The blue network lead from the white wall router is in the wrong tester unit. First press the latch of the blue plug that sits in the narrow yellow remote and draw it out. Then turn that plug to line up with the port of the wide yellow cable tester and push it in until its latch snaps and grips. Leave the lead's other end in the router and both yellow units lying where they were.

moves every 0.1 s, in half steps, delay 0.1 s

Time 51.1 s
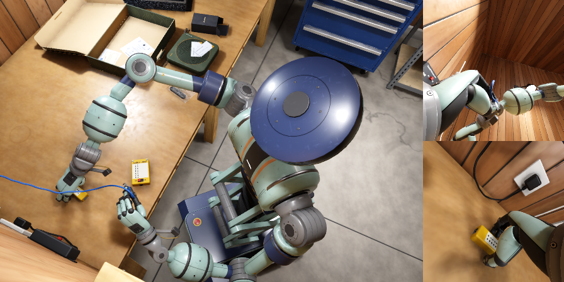C562 R390780340477596516441499419052t515513624i524580625m506580625r490540566e457703419 L448744329465500594542589516000t516462624i516444625m507455563r490457555e546799275

R506466503t500495500i500505500m500506500
R511456506500502500500t500492500i500508500m500509500
R523452510498506500500t500490500i500510500m500510500
R536458516496512497500t500489500i500511500m500511500
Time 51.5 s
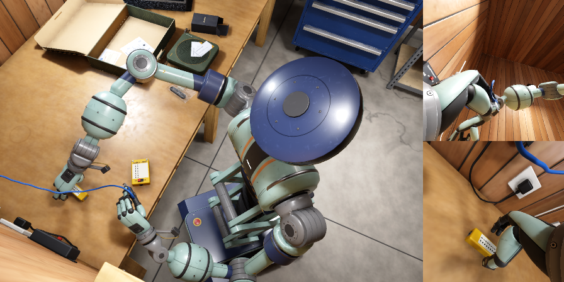C562 R391773340477596516440499420065t515507624i524587625m506587625r490540566e458700421 L447744329465500594542589516000t516462624i516444625m507455563r490457555e546799275

R552470527492520497500t500489500i500511500m500510500e508494526
R569482536490526496500m500507500e508502538
R580492542491532494500
R584494543491534492500
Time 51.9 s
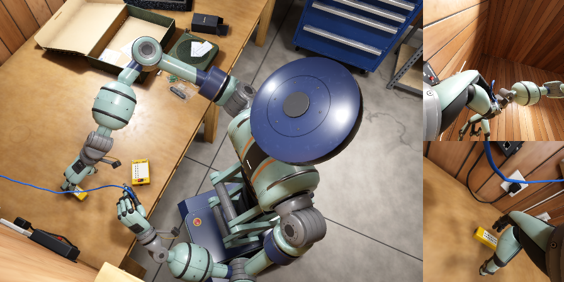C562 R403768346482597513428496430089t515495624i524599625m507598625r490540566e461696430 L448744329465500594542589516000t516462624i516444625m507455563r490457555e546799275

R586498543489534492500
R586498543489534494500
R586498543489532494500
R588498543491532492500e512502526
